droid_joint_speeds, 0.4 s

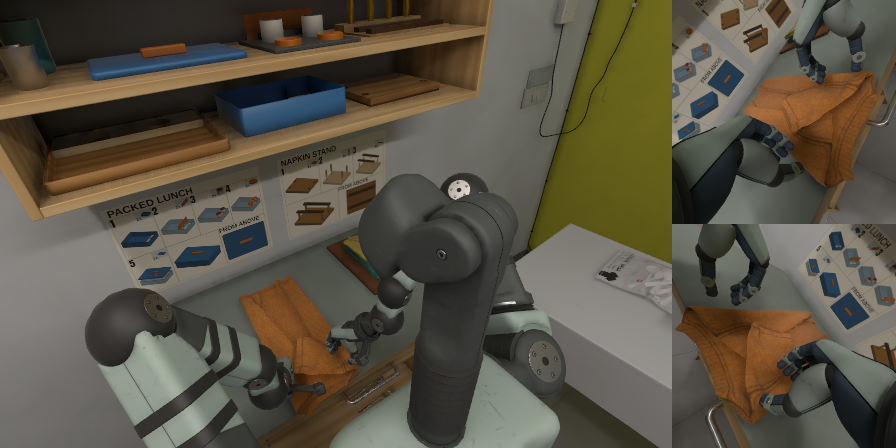R joints 131 21 43 140 35 33 -6, 390 -64 49, 0 10 -99, 93 35 4, 39, tips 13 14 105, 18 65 105, 3 65 105, -11 65 102. L joints 139 15 33 143 23 34 -5, 383 78 51, 1 -10 -100, -94 34 -4, 18, tips 12 -24 105, 17 -55 105, 3 -55 105, -11 -55 102. Torso joints 663. Base. Camera -100 207 800, 72 -41 -55, -53 -85 -6

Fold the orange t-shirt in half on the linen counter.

[-0.02, 0.01, 0.00, -0.03, -0.01, -0.02, -0.03, 0.52, 0.000, 0.000, 0.000, 0.000, 0.000, 0.000, 0.000, 0.000, 0.000, 0.000, 0.000, 0.000, -0.02, 0.01, -0.01, -0.03, -0.01, -0.02, -0.03, 0.78, 0.000, 0.000, 0.000, 0.000, 0.000, 0.000, 0.000, 0.000, 0.000, 0.000, 0.000, 0.000, 0.000, -0.083, -0.025, -0.004]
